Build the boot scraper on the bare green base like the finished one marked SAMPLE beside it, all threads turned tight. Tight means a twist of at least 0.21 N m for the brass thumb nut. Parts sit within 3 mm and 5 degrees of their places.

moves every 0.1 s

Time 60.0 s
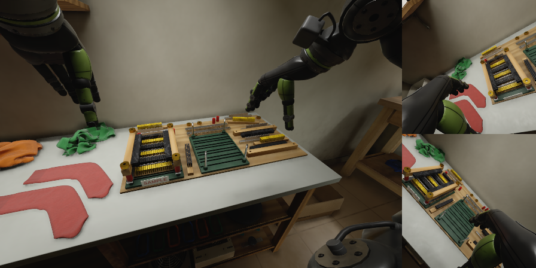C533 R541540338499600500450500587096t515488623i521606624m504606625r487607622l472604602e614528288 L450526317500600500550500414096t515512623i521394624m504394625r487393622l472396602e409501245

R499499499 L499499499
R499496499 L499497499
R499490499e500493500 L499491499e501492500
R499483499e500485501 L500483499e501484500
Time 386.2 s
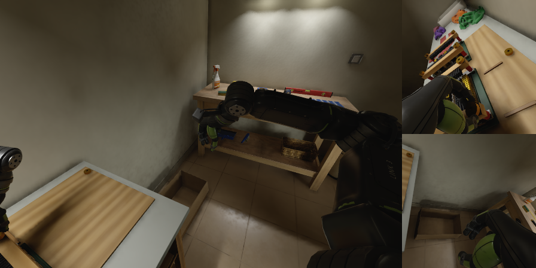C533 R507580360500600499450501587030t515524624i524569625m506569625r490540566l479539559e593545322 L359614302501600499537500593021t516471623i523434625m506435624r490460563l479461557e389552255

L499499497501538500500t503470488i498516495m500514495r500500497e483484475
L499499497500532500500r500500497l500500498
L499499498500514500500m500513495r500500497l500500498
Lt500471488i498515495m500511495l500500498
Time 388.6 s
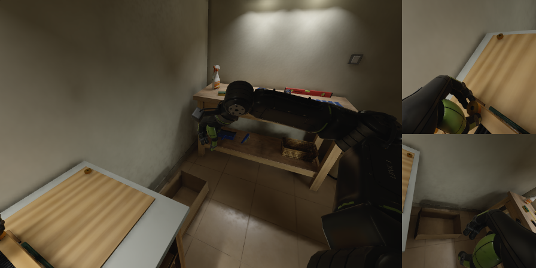C533 R506580360500600499450501587030t515524624i524569625m506569625r490540566l479539559e593545323 L358614302500600500561500420020t521471624i524434625m505438624r490457556l478458551e372545209

Lm501506498
L501499500500505500500t487477491
L501500500500517500500
L501500500500528500500e500500493
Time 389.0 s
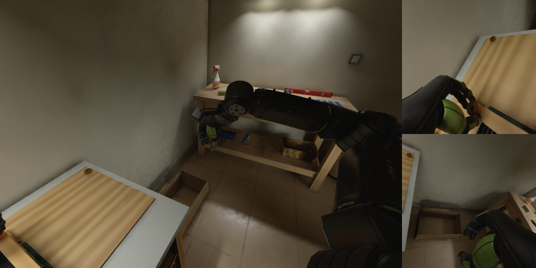C533 R506580360500600499450501587030t515524624i524569625m506569625r490540566l479539559e593545323 L358614302500600499547499412020t519471624i524433625m505439624r490457556l478458551e372546207

L502500500501533500500
L503499501501525500500t496481493i498515496m501504498
L505499500501512500500t505489497i498518494m501505498
Lt513491498i498512497m500505498
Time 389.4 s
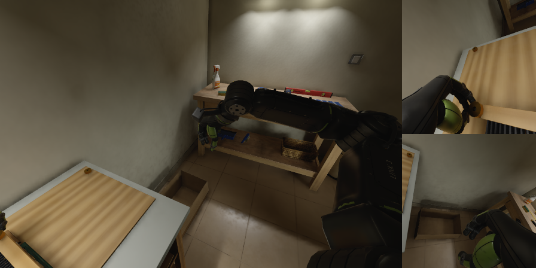C533 R507580360500600499450501587030t515524624i524569625m506569625r490540566l479539559e594545322 L357614302499600501520501402000t505455618i524438624m506443622r490457556l478458551e373547205

L507499497499501499500t512496500m500504499
Lt511499501i499508498m499501500
L507500498t508503503i500507498m500499501
Lt507506503i500505498m500497501r500501501l500501501
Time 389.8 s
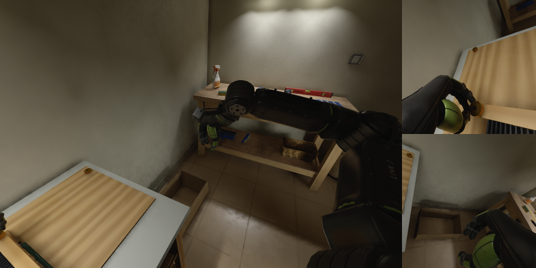C533 R507580360500600499450501587030t515524624i524569625m506569625r490540566l479539559e594545322 L357614302500600501520501402000t506454619i524436625m506444623r490457556l478458551e373547205

Lt506514505i500499500m500491502r499500503
Lt508523505i500492500m500485502r500503508l501503505
Lt508525506i500490501m500485502r500502506l501502508
Lt511527505i500491500
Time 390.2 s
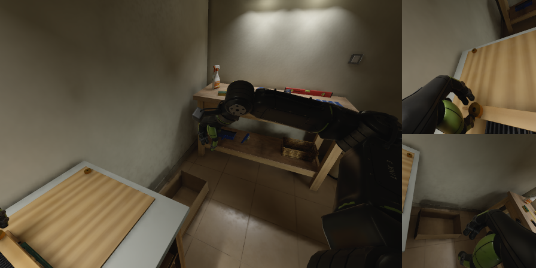C533 R507580360500600499450501587030t515524624i524569625m506569625r490540566l479539559e593545323 L358613302500600501519501402030t510473623i524428626m506428625r490459563l479461557e372547205

Lt510522503i500496500r500500502
L496495498499498500500t504508501r500500502
L490485495499496500500t500498500r500500502
L479489491500492500500t498494500r500500502
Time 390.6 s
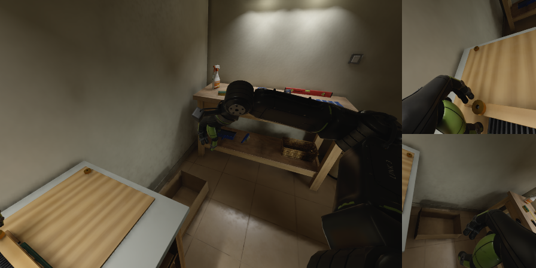C533 R506580360500600499450501587030t515524624i524569625m506569625r490540566l479539559e593545323 L355610301500600500524500403044t517484625i524425625m506426625r490459565l479461559e372546204

L468504486500488500500
L461516482500485500500e499506498
L459519483500485500500e499505502
L459520483500485500500e499506504
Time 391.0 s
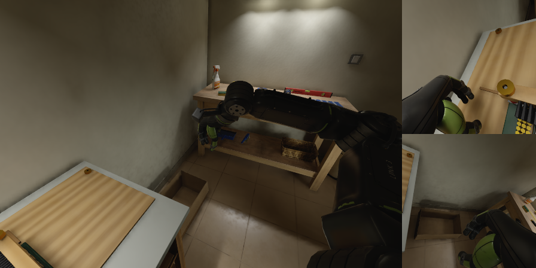C533 R506580360500600499450501587030t515524624i524569625m506569625r490540566l479539559e593545323 L337618294501600500544499410040t516481625i524425625m506426625r490459566l479461559e372549203

L461520484500485500500e500507504
L460519483500485501500e499509508
L460518483500485501500e499510511
L460518483500485501500e500510513
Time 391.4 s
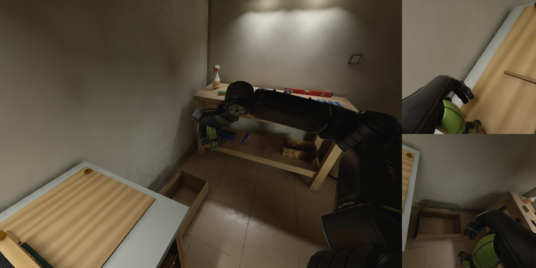C533 R507580360500600499450501587030t515524624i524569625m506569625r490540566l479539559e593545323 L319627287501600500564499423040t516481625i524425625m506426625r490459566l479461559e372552206

L460519484500485501500e500513517
L464517485500487501500e501514518
L472513489500490500500
L482507493500493500500
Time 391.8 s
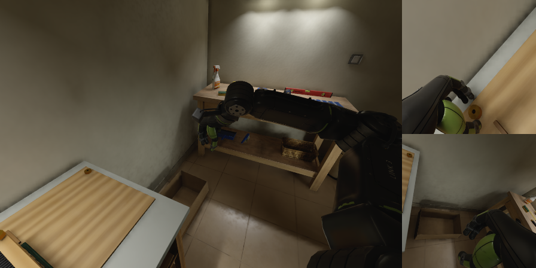C533 R507580360500600499450501587030t515524624i524569625m506569625r490540566l479539559e594545323 L305634281501600500577499436040t515481625i524425625m506426625r490459566l479461559e372558213

L494502496500497501500
hold
hold
hold
hold
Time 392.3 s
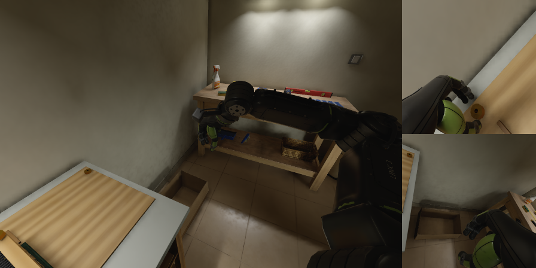C533 R507580360500600499450501587030t515524624i524569625m506569625r490540566l479539559e593545323 L304635280500600500577499437040t515481625i524425625m506426625r490459566l479461559e372559214

L501498500
L501498501
hold
hold
L502499499
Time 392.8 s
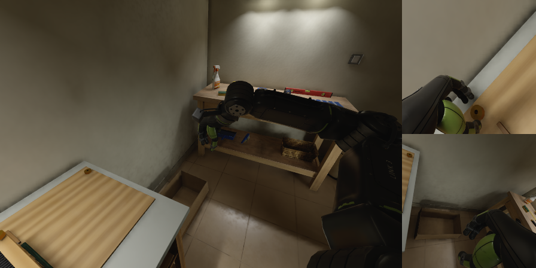C533 R507580360500600499450501587030t515524624i524569625m506569625r490540566l479539559e593545323 L304635281500600500577499437040t515481625i524425625m506426625r490459566l479461559e372559214

L504506499
L505512499499500500500
L504509499
hold
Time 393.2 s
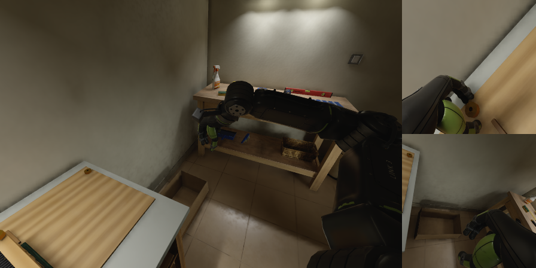C533 R507580360500600499450501587030t515524624i524569625m506569625r490540566l479539559e593545323 L305639281500600499577499437040t515481625i524425625m506426625r490459566l479461559e372561215

L501499500
hold
hold
Lt500494500i500505500m500505500
hold
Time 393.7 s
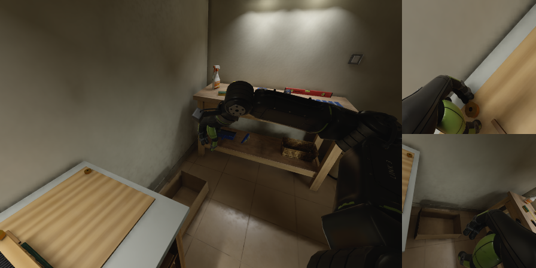C533 R507580360500600499450501587030t515524624i524569625m506569625r490540566l479539559e593545323 L305639281500600499577499437038t516480625i524426626m506427625r490459566l479461559e372561215

Li500505500m500505500
Lt499495500i500505500m500505500
Lt499495500i500505500m500505500
L501498499t500495500i500506500m500505500
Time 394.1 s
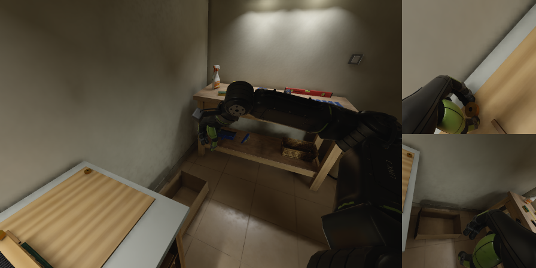C533 R507580360500600499450501587030t515524624i524569625m506569625r490540566l479539559e593545323 L305639281500600499577499437025t515473625i524433626m506433626r490459566l479461559e372561215

Lt500499500i500503500m500501500
Lt501493498i499503499m500503499
Lt501487496i499504498m500505497r500500497l500500498
Lt502483495i499506498m500507497l501500497
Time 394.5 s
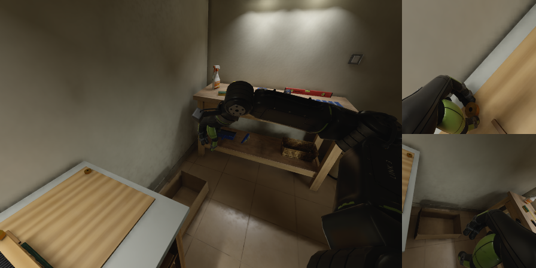C533 R507580360500600499450501587030t515524624i524569625m506569625r490540566l479539559e593545323 L305639281501600499577499437023t515472625i524434626m506435625r490459565l479461559e372561215

L502496500t501485496i499507498r500500497
L507483501i499508498r500500497l501499498
L515470504r500500497l501500498
L528468508500499500500l500500498e499479482
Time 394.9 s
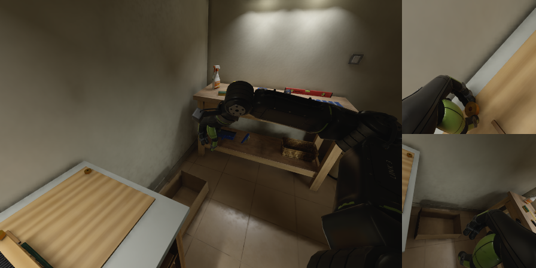C533 R507580360500600499450501587030t515524624i524569625m506569625r490540566l479539559e594545323 L308632282500600499577499437022t515471624i524434625m506435625r490459561l479460556e372556212

L540471512500498499500r500500497l500500498e499488481
L544472515e500491485
L545473516500498500500r500499497l500499498e501488491
L545473516500498500500e501485498
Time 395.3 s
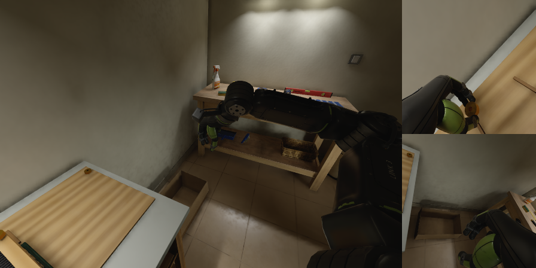C533 R507580360500600499450501587030t515524624i524569625m506569625r490540566l479539559e593545323 L326620288500600499579499439022t515471624i524434625m506435625r490459558l479460553e372550205

L545474515499498499500e501488502
L545474515499498499500r499499499l500499499e501490506
L545475515e501490509
L546479516500499500500e502488513
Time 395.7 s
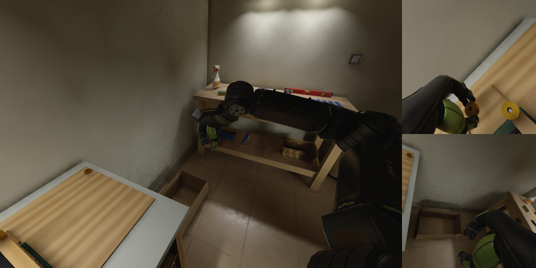C533 R506580360500600499450501587030t515524624i524569625m506569625r490540566l479539559e593545323 L345609295500600499581499441022t515471624i524434625m506435625r490458557l478459552e372546206

L548485516500498499500r500499499l500500499e502490517
L550492517500498499500e503491523
L550497517500498500500e504491527
L550500517499498500500e506492532
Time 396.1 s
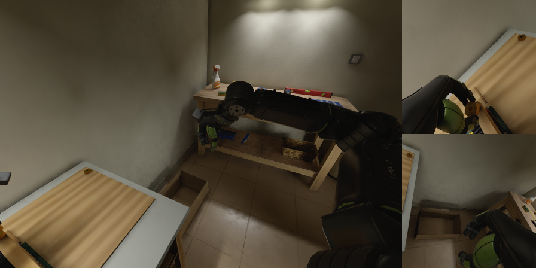C533 R506580360500600499450501587030t515524624i524569625m506569625r490540566l479539559e593545323 L366606303500600499583499444022t515471624i524434625m506435625r490457556l478459551e373541215

L550499517499498499500e507494533
L550499516500498499500e509494534
L550499516500498500500e512493537
L549499516500498500500e516493540
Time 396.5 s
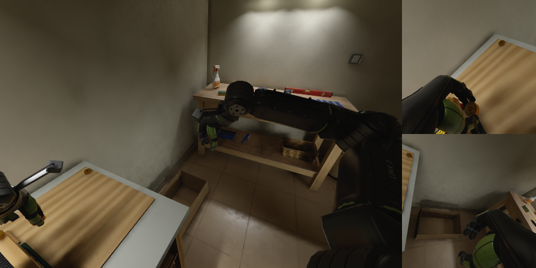C533 R506580360500600499450501587030t515524624i524569625m506569625r490540566l479539559e593545323 L388605311500600499584499446022t515471624i524434625m506435625r490457556l478459551e378538230

L549500517500498499500
L549500517500498499500
L549499516500498500500
L549499516499498500500e528497540
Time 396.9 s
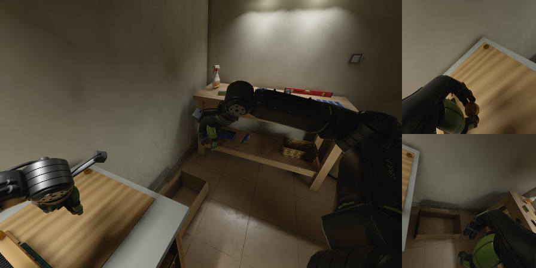C533 R506580360500600499450501587030t515524624i524569625m506569625r490540566l479539559e593545323 L410606319501600499586499449022t515471624i524434625m506435625r490457556l478459551e386537247

L548499516500498500500e530498538
L541499513500498500500e527500531
L531499510e522501523
L517499505
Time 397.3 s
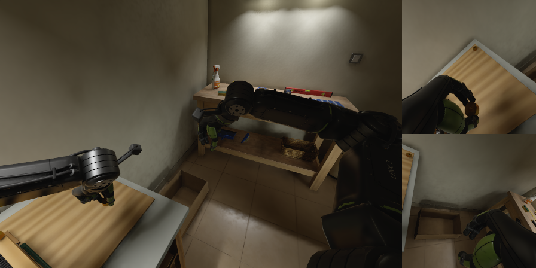C533 R506580360500600499450501587030t515524624i524569625m506569625r490540566l479539559e593545322 L428606325501600498588499452022t515471624i524434625m506435625r490457556l478459551e398536261

L505499500501500499500
hold
hold
L500499499500500500500
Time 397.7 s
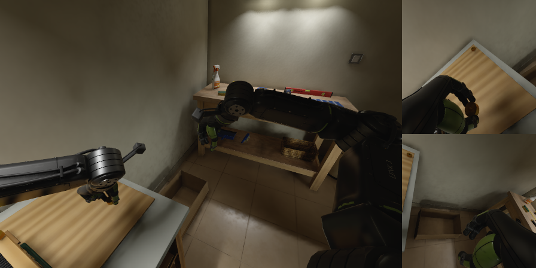C533 R506580360500600499450501587030t515524624i524569625m506569625r490540566l479539559e593545323 L430606326501600499588498452022t515471624i524434625m506435625r490457556l478459551e399536262

L500499499
B500500502
B500498508
B500495517
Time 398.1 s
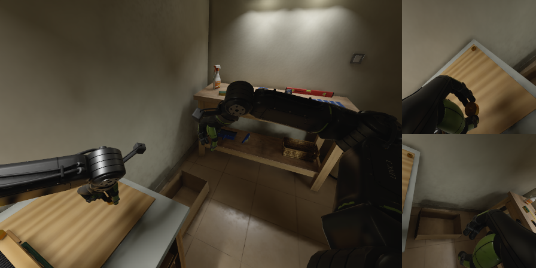C533 R506580360500600499450501587030t515524624i524569625m506569625r490540566l479539559e593545322 L430606326501600499588498452022t515471624i524434625m506435625r490457556l478459551e399536262

B501493526
B501491534
B501489541
B501487549
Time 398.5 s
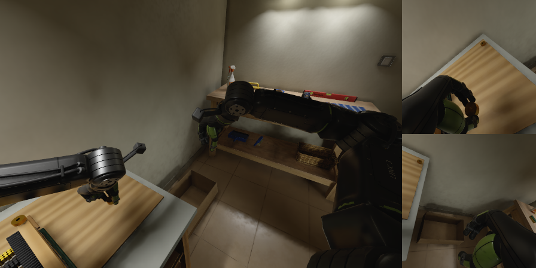C533 R506580360500600499450501587030t515524624i524569625m506569625r490540566l479539559e593545322 L430606326501600499588498452022t515471624i524434625m506435625r490457556l478459551e399536262

B502485556
B502483562
B502482568
B502481572
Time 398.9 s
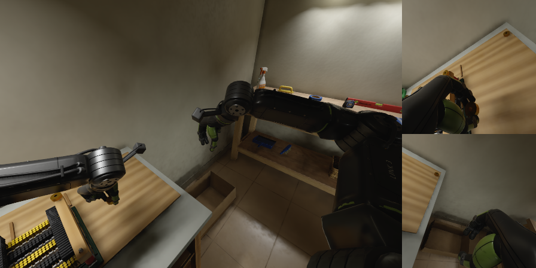C533 R506580360500600499450501587030t515524624i524569625m506569625r490540566l479539559e593545323 L430606326501600499588498452022t515471624i524434625m506435625r490457556l478459551e399536262

B502480575
B503479578
B503479580
B503478580
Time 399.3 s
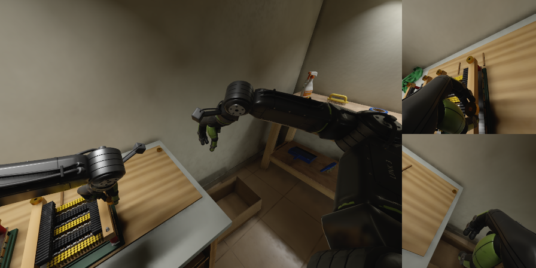C533 R506580360500600499450501587030t515524624i524569625m506569625r490540566l479539559e590545326 L430606326501600499588498452022t515471624i524434625m506435625r490457556l478459551e398536259

Lt503486496i499508498 B503479579
B503479578
B502480576
B502480573
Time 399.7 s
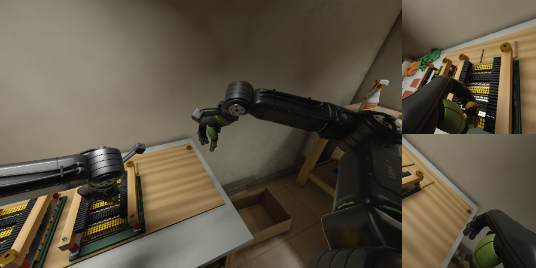C533 R506580360500600499450501587030t515524624i524569625m506569625r490540566l479539559e593545322 L430606326501600499588498452022t516471624i524434625m506435625r490457556l478459551e398536262

B502482569
B502483564
B502484558
Lt500486496 B502486551
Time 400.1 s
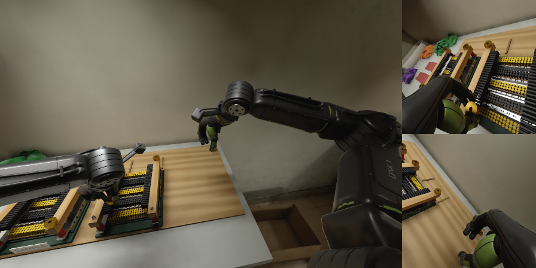C533 R506580360500600499450501587030t515524624i524569625m506569625r490540566l479539559e593545323 L430606326501600499588498452022t516471624i524434625m506435625r490457556l478459551e398536262

B501488545
B501490538
B501492530
B500495521
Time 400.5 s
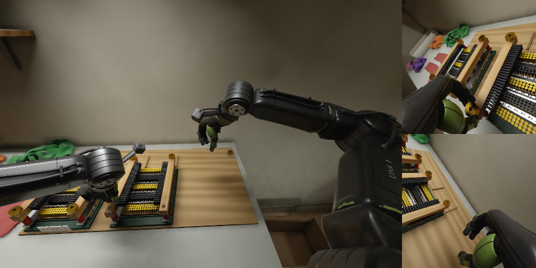C533 R506580360500600499450501587030t515524624i524569625m506569625r490540566l479539559e592545322 L430606326501600499588498452022t515471624i524434625m506435625r490457556l478459551e398536262

B500497512
hold
hold
L496506500 B500500500
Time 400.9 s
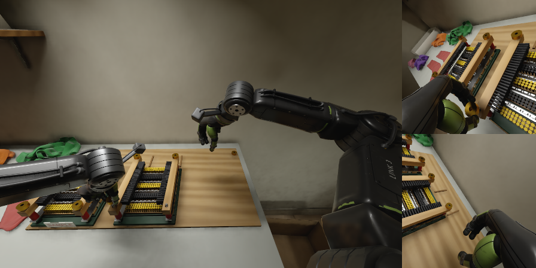C533 R506580360500600499450501587030t515524624i524569625m506569625r490540566l479539559e593545322 L430606326501600499588498452022t515471624i524434625m506435625r490457556l478459551e398536262

L492511500
L494508500
L497502499
hold
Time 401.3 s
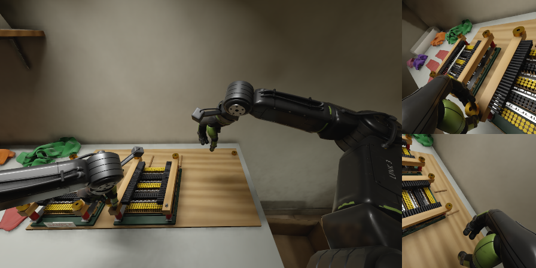C533 R506580360500600499450501587030t515524624i524569625m506569625r490540566l479539559e593545322 L428609326501600499588498452022t515471624i524434625m506435625r490457556l478459551e398539262

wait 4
L499499498
hold
L499499498
hold
hold
L501501499501500501500
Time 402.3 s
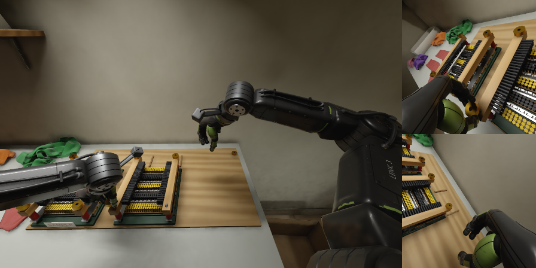C533 R506580360500600499450501587030t515524624i524569625m506569625r490540566l479539559e593545322 L427609326501600499588498452022t515471624i524434625m506435625r490457556l478459551e397539261

L501504500
L501504500501500501500
L500503500
L500502499
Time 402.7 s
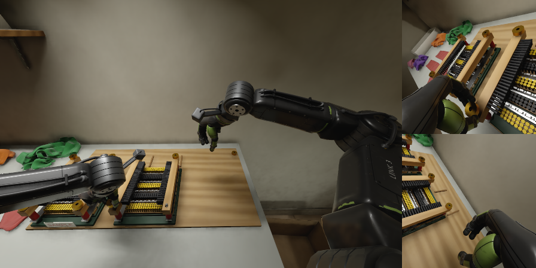C533 R506580360500600499450501587030t515524624i524569625m506569625r490540566l479539559e593545322 L428611327500600500588500452022t515471624i524434625m506435625r490457556l478459551e398540262

L500502498
L499502498
L499502499
hold
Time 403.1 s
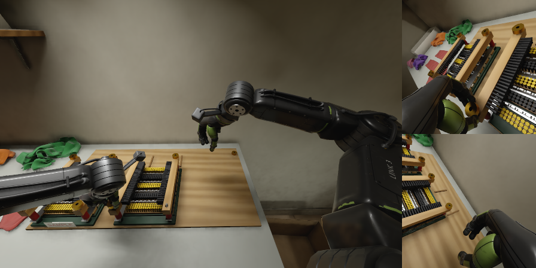C533 R506580360500600499450501587030t515524624i524569625m506569625r490540566l479539559e593545322 L428613327500600500588500452022t515471624i524434625m506435625r490457556l478459551e398541263

hold
hold
L499500498500505500500
L499500499500525500500e485498485
L499500499500545500500e473497471
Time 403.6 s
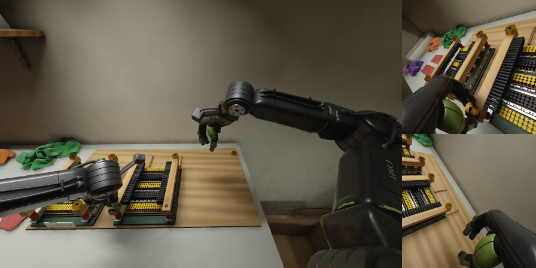C533 R506580360500600499450501587030t515524624i524569625m506569625r490540566l479539559e592545322 L427613327499600500578500438022t515472624i524435625m506435625r490457556l478459551e395540260

L499500498501554500500e470498464
L499500498501555499500
L500500498500548499500e482498473
L500500498500539500500e491493483
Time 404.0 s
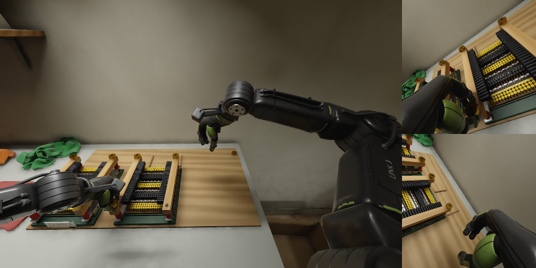C533 R506580360500600499450501587030t515524624i524569625m506569625r490540566l479539559e593545323 L428613327500600500512500401022t516471624i524435625m506435625r490457556l478459551e385539246

L500500498500534500500
L500500499501524499500
L500499499501510499500
hold
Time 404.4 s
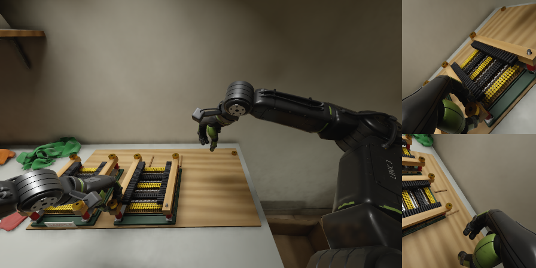C533 R506580360500600499450501587030t515524624i524569625m506569625r490540566l479539559e593545323 L427613327500600501477500403022t516472624i524435625m506435625r490457556l478459551e383538243

L500500499500500500500
Lt500487497m500505499
Lt500494499i499503499m500502499
Lt500501500i500499500m500499500e502497502
L501500500t500502500i500497500m500497500
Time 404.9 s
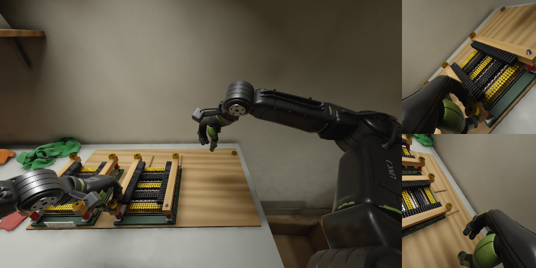C533 R506580360500600499450501587030t515524624i524569625m506569625r490540566l479539559e593545323 L427613327500600501477500403023t515473625i524434625m506435625r490457556l478459551e383538243

L501499502t500504500i500495500m500495500
L502499503t500506500i500493500m500493500r500502502l500501501
L501499504t500506499i500495500r500502506l501502505
L497499505500498500500r500500505l500501504
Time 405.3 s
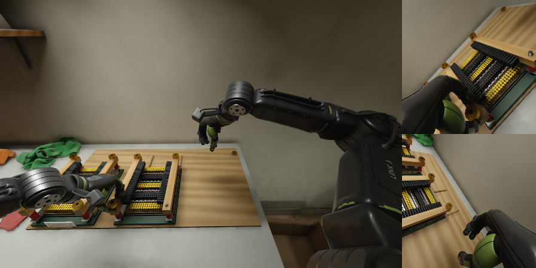C533 R506580360500600499450501587030t515524624i524569625m506569625r490540566l479539559e593545323 L428613328500600500477500403038t515480625i524427625m506428625r490459558l478460552e384538244

L492499507500495500500r500500503l501501503
L491499510500493500500r500500502l500500502
L495499513501493500500t499497500r500500502
L500499515501493500500t499494500r500500502l500500502
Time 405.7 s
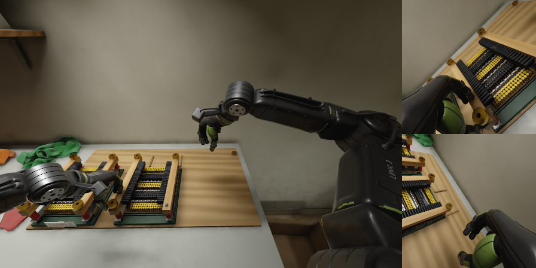C533 R506580360500600499450501587030t515524624i524569625m506569625r490540566l479539559e593545323 L425613333500600500486500401046t514488624i524427625m506427625r490459562l478460556e385538247

L506499514501493500500t501490500r500500502
L511499509500493500500t504487500r500500502l501500502
L515499503500492500500t508487500r500500502
L516499495500492500500t511490500
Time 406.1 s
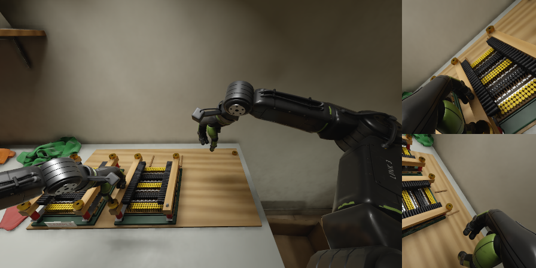C533 R507580360500600499450501587030t515524624i524569625m506569625r490540566l479539559e594545322 L427613337499600500497500400035t507476623i524427625m506427625r490459565l479461558e389538251

L515499488500493499500t513497501r500501501l500500501e503495502
L508500483500492500500t511505502r500501501
L500501481500492500500t507509502
L493501482500492500500t502510502
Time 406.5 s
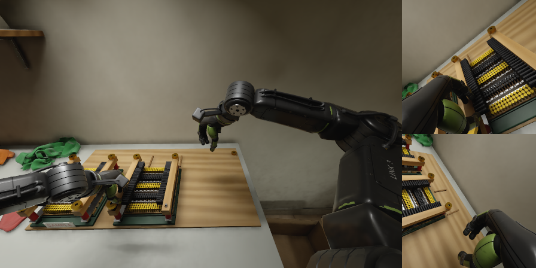C533 R506580360499600499450501587030t515524624i524569625m506569625r490540566l479539559e593545322 L430613332499600500508500400030t522472624i524427625m506427625r490460566l478461559e388536250

L488500487500493500500t498509501
L486500494500493500500t496507500
L484500500500493500500t495504500
L487499506500493500500t494501500
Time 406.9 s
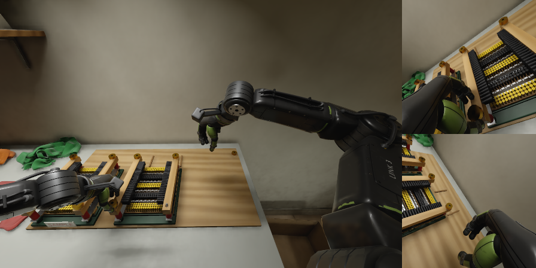C533 R506580360500600499450501587030t515524624i524569625m506569625r490540566l479539559e593545323 L425614329500600500519500402042t521484625i524427625m506427625r490460566l478461559e386537248

L490499511500493500500t493498500
L494499514500493500500t494494499
L499499515501493500500t497489499
L506499512501493500500t501487499e512498515
